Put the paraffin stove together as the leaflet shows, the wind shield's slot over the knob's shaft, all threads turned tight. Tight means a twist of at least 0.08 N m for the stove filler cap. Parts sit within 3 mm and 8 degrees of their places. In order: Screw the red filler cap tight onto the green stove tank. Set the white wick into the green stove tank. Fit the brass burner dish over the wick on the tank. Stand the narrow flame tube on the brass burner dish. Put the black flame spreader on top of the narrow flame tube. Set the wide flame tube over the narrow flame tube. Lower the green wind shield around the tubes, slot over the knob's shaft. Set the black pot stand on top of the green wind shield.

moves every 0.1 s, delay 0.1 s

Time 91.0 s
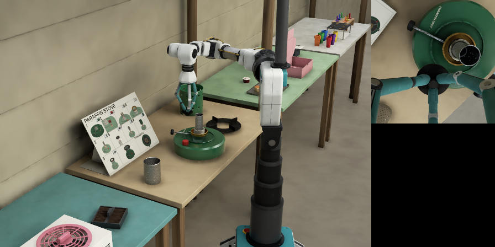C524 R500754874499600500594501467010t500488699i511506699m490506699e532701953

R538500526
R527509518
R516514510
R507513504
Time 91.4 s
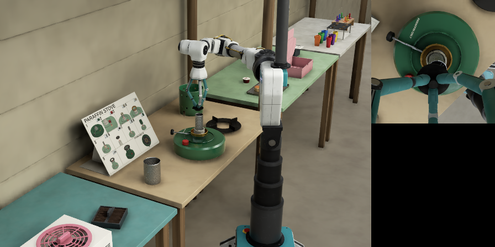C524 R512755883499600500594501467010t500488699i511506699m490506699e546700962

R502508500
hold
hold
hold
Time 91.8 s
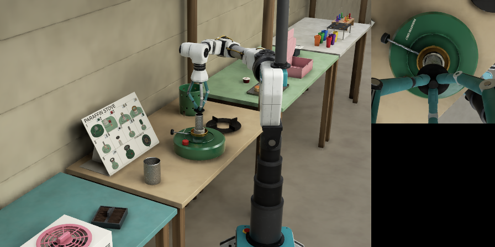C524 R513758884500600500594500467010t500488699i511506699m490506699e548702963

R501503499
R501508499
R501511500
R501510499t500507498i489494496m511494496
R501509499t500502500i496498499m504498499
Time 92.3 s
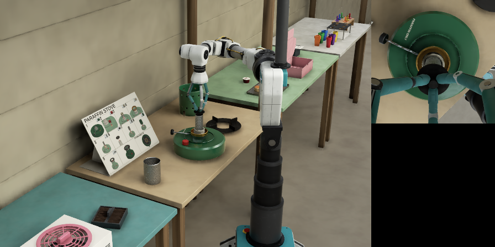C524 R513761884500600500594500467010t500488699i511506699m490506699e548703963

R501507498t500499500i501500500m499500500
R501505499t500499500i501501500m499501500
Rt500498500i502501500m498501500
Rt500498500
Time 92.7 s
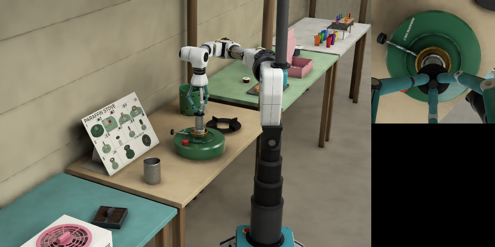C524 R513763884500600500594500467014t500486699i512507700m489507700e549704964

Rt500495500i504503500m495503500
hold
hold
hold
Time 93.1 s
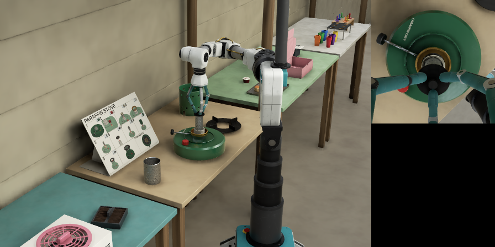C524 R513763884500600500594500467025t500481699i516510700m484509700e549704964

R501489498
R499479495t500497500i502501499m498501499
R491471484t500492500i507504499m493504499
R481471470t500487500i512506500m489507500e464490478
R472481456t500484500i515508500m486508500e451492467
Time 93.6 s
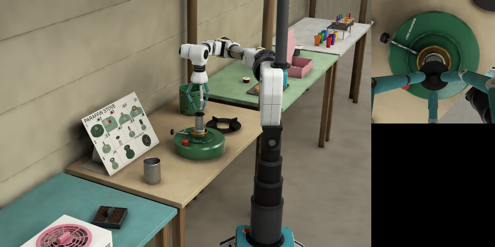C524 R512758883499600500594500467031t500478699i518511699m481511699e547702962

R466491448t500483500i515509500m485509500
R464500445t500483500i515509500m484509500
R464505444t500487500i511507500m488507500
R464510445t500493500
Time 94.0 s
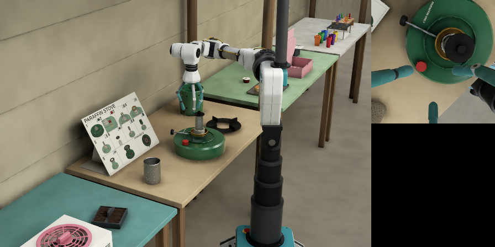C524 R501754868500600500594500467073t500457699i537521699m463521699e528700949

R464512445
R464515446
R465516446
R465517446
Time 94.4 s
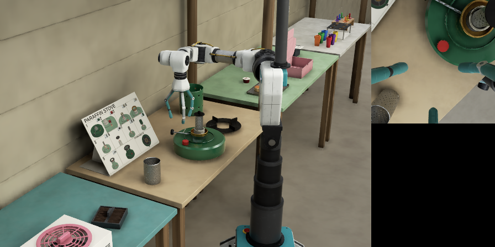C524 R488758850501600500594499467087t500450699i543525699m457525699e514702932

R465518446
R465519447
R465520447
R465521448
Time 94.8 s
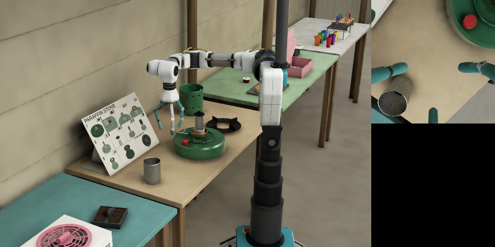C524 R476764832501600500594499467087t500450699i543525699m457525699e504705915

R466522448
R467523451
R470524454
R476523463
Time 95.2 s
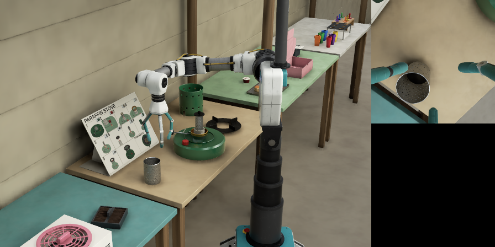C524 R464772815501600500594499467087t500450699i543525699m457525699e499707896

R482522471
R489519482
R495517490
R499511496
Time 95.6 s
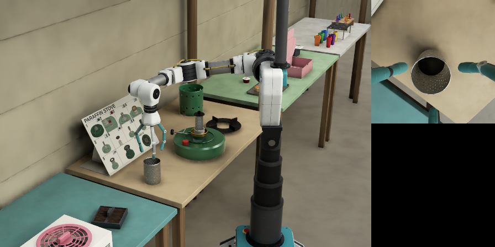C524 R456780804500600500594500467087t500450699i543525699m456525699e498710883

hold
hold
hold
R501507500
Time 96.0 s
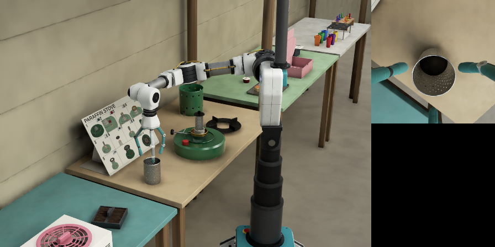C524 R456783804500600500594500467087t500450699i543525699m457525699e498711882

R501515500
R501524500
R501529499
R501531499
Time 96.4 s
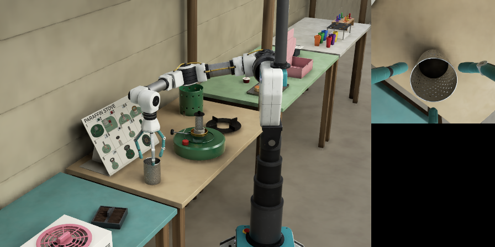C524 R456788804500600500594500467087t500450699i543525699m456525699e498713882

R501529499t500503500i498498500m502498500
R501523499500500500500t500505500i496497500m504497500
R502517499t500505500
R501509499t500505500i496498500m504498500
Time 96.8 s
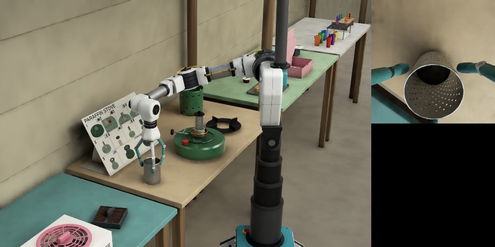C524 R456798804500600500594500467081t500453699i541523699m459523699e499718882

Rt500505500i496498500m505498500
Rt500505500i496498500
Rt500501500i499500500m501500500
Rt500504499i494496499m506496499
Rt500509498i488493498m511493498
R503494501t500512498i484491497m515491497
R504486504i485491498
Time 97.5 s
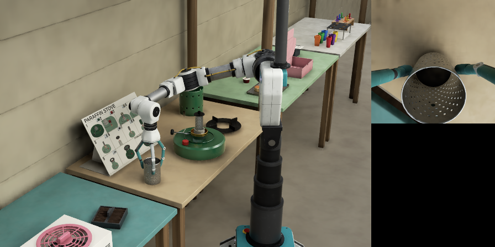C524 R456800804500600500594500467073t500458699i538522699m463522699e500720881

R510476512
R517468523
R525462533
R529459540
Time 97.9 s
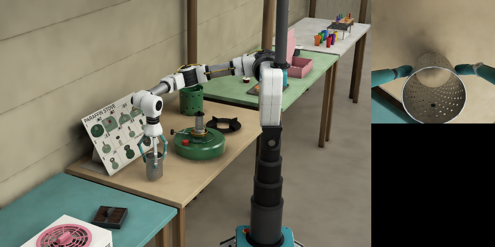C524 R459792809499600500594500466072t500459699i537522699m463521699e499717887

R531458542
R531457543
R532457542
R531458543
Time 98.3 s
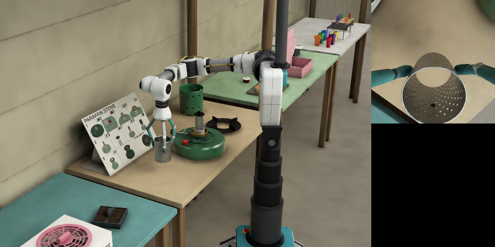C524 R469778823499600499594501466072t500459699i537522699m463521699e502711904

R531458542
R531458543
R532458543
R532458543
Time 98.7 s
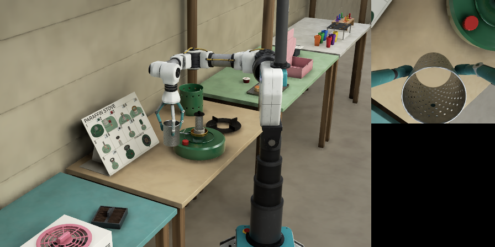C524 R479765838499600499594501467072t500459699i537522699m463521699e507705920

R532459543e525473543
R532460544e529469544
R533461544e533471545
R534463545e536477543
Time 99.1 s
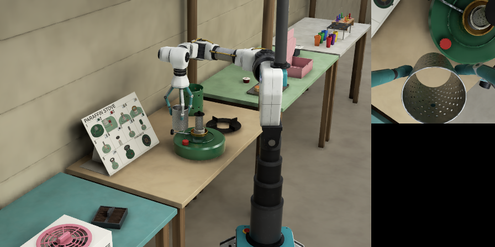C524 R490751853499600499594501467072t500459699i537522699m463521699e515697934

R534465546
R535467547e547476543
R535473547t500510499m515493498
R534479546
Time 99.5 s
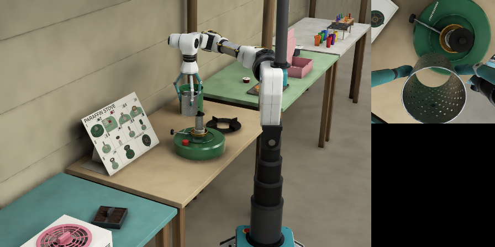C524 R501740869499600499594501467072t500459699i537522699m463521699e528690948

R531492540
R524505531
R517514520
R509517510
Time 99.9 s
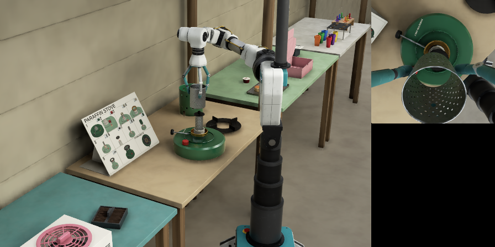C524 R511738882499600499594500467072t500459699i538522699m463522699e543688960

R504514503
hold
hold
hold
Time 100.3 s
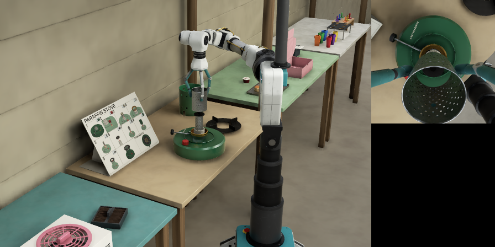C524 R513743884500600500594500467072t500459699i538522699m463522699e547690963

R501499499
hold
R501500499m513492498
R501508499
R500518500
R500532500
